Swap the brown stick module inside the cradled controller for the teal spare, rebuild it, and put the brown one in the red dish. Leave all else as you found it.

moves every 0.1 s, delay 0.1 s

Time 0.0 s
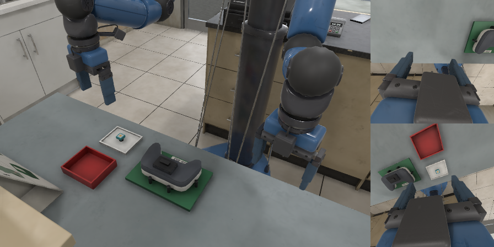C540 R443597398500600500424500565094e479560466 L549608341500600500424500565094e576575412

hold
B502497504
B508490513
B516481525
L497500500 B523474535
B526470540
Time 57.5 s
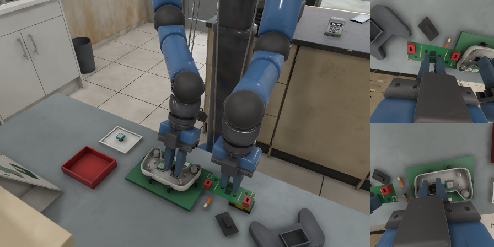C540 R492636367483594470413500550021e488571463 L528633351500600500413500550017e560578424

R481484503
R468492505
R456499507
R450502508
R449502508
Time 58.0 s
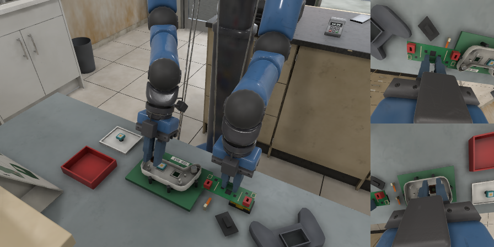C540 R473631370483594470413500550021e481575468 L528633351500600500413500550017e560578424

R450502508
R450502508
R450502508
R450502508
R452502507500501500500
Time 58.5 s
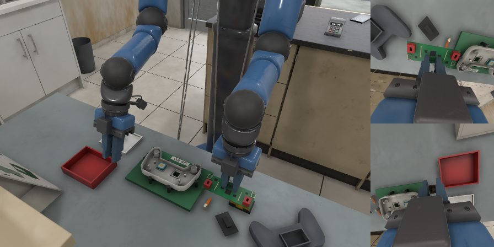C540 R448632374483594470413500550021e474576470 L528633351500600500413500550017e560578424

R455502506
R464504506
R474508505
R486509502
R495508501
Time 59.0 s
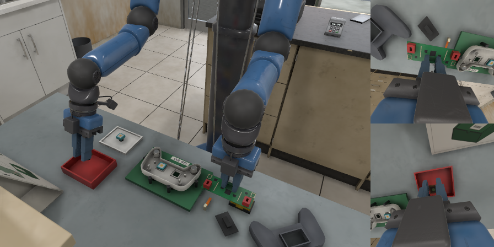C540 R428636378483594470414500550021e466574470 L528633351500600500413500550017e560578424

hold
R500501500
hold
hold
R501504501
R501509500
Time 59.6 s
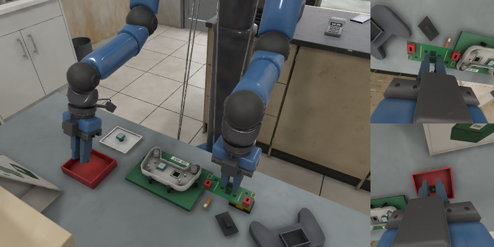C540 R427637378483594470414500550021e466574470 L528633351500600500413500550017e560578424

R500515500
R500518500
R500515501
R500509500500500500513
hold
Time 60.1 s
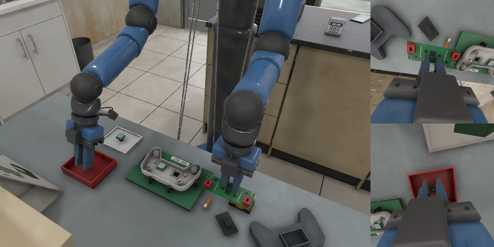C540 R428645378483594470414500550021e465574468 L528633351500600500413500550017e560578424

hold
hold
hold
hold
R500493500
R501485501
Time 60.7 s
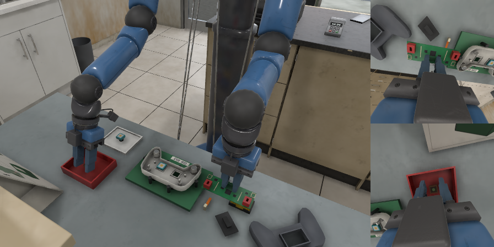C540 R428646378483594470414500550034e465574468 L528633351500600500413500550017e560578424

R504481507
R509481516
R516486529500501500500
R523493541
R526498546500501500500
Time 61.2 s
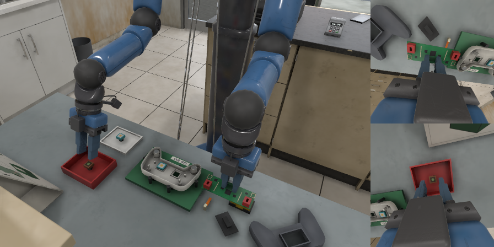C540 R432637384483594470414500551034e469578477 L528633351500600500413500550017e560578424

R526500546
R522502539500501500500
R517503530
R510506518 L500500499
R505508508
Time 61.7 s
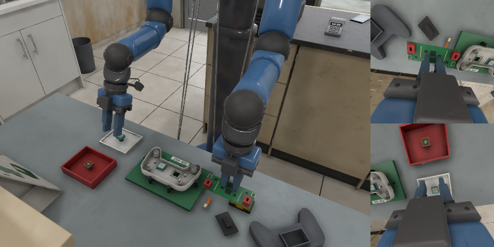C540 R444637406482594470415500552034e478584500 L528633351500600500413500550017e560578424

R501505502
R500502501
hold
hold
hold
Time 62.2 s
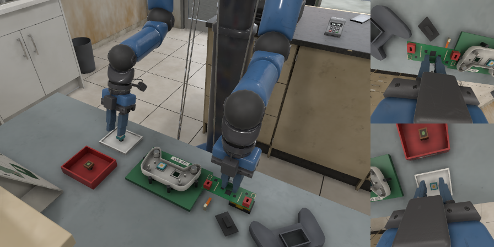C540 R445639408482594470415500552034e479584502 L528633351500600500413500550017e560578424

R500503500
R500507500500499500500
R500511500
R500513500500499500500
R500511500
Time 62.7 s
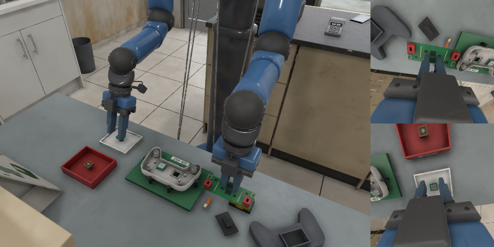C540 R446643408482594470414500551034e478584502 L528633351500600500413500550017e560578424

R500507500
hold
hold
R500500500500500500466
hold
hold
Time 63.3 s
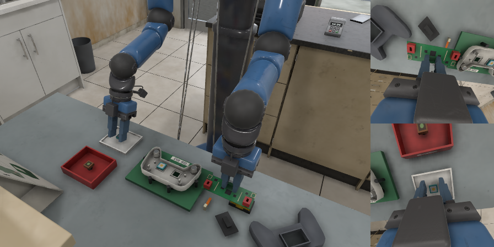C540 R446646408483594470414500551034e478584502 L528633351500600500413500550017e560578424

hold
hold
hold
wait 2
R500493500
R500485500
